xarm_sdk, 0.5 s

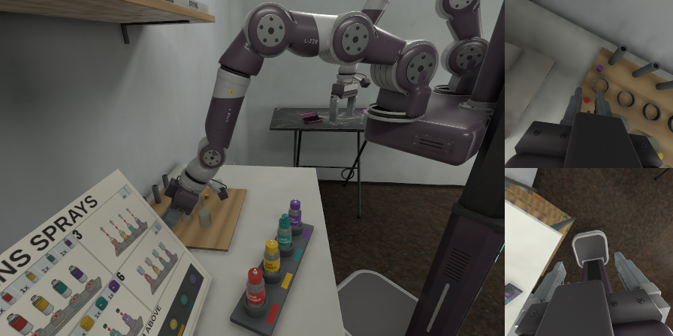R 349 -28 1019, 0 0 -100, 0 -100 0, 94. L 326 693 879, 27 52 -81, 89 -46 0, 26. Base. Camera -230 824 1284, 73 -53 -44, -60 -80 -3
right.set_servo_cartesian([349.3, -28.3, 1018.8, 179.9, 0.1, 0.0])
right.set_gripper_position(850)
left.set_servo_cartesian([325.7, 693.3, 879.3, 179.7, -35.7, 62.7])
left.set_gripper_position(238)
base.move(0.0, 0.0, 0.0)

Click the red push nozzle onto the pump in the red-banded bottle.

right.set_servo_cartesian([349.3, -28.3, 1018.7, 179.9, 0.1, 0.0])
left.set_servo_cartesian([325.5, 692.7, 848.4, 180.1, -35.5, 62.4])
base.move(0.0, 0.1, 0.0)
